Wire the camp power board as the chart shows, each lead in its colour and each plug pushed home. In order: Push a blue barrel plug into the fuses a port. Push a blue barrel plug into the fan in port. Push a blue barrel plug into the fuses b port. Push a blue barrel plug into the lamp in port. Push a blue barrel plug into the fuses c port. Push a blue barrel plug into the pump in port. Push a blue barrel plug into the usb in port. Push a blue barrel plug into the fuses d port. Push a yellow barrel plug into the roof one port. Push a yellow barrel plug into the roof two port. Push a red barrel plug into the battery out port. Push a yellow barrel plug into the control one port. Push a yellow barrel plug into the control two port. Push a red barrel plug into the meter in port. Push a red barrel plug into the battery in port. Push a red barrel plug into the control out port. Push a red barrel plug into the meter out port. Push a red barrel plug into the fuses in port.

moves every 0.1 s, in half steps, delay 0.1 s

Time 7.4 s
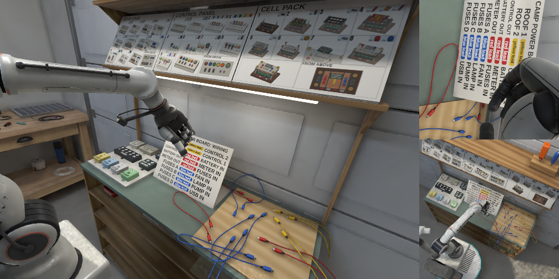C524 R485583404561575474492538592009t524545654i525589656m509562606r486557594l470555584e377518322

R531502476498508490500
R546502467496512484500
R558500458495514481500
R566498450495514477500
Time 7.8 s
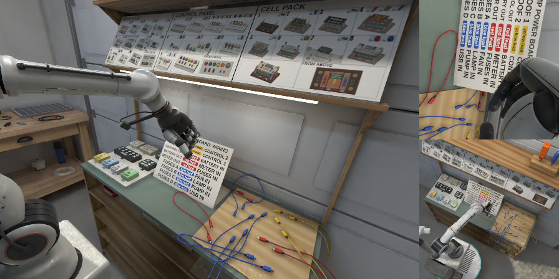C524 R491583399564570469500540592009t524545654i525589656m509562606r486557594l470555584e376518322

R571498443493514471500
R572494440495514468500
R572490440496510466500
R571488444496506464500
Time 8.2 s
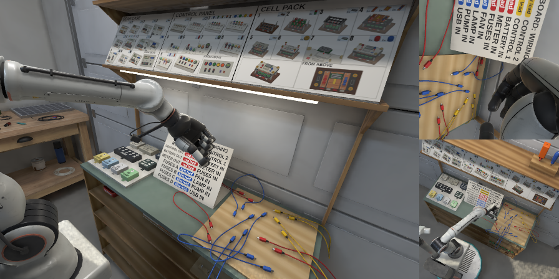C524 R508582387572556459518541589009t524545654i525589656m509562606r486557594l470555584e376518324

R564490450494502466500
R556494458495496468500
R546500467495492470500
R531508476497486476500
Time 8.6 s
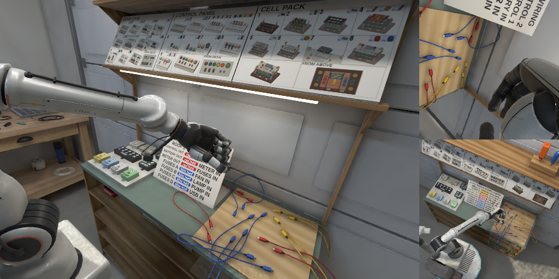C524 R523579376582537456530538588009t524545654i525589656m509562606r486557594l470555584e375518326

R521518485498482484500
R510528491497478488500
R498538500495474495500
R487544505492472500500
